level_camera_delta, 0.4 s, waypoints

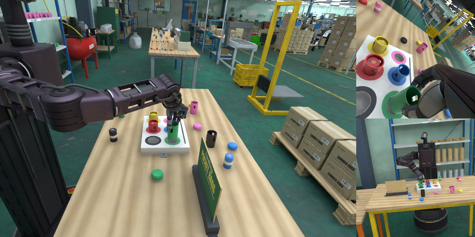R 7 376 639, 0 100 0, 41 0 91, 34, tips 13 14 104, 20 60 105, 5 61 106, -8 35 47, -18 35 43. Base. Camera 1343, 3 48 88, 100 -7 0

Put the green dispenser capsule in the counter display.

R501509501500500500486t501517497i499492498m501491497r500499500l501499501 B500500500
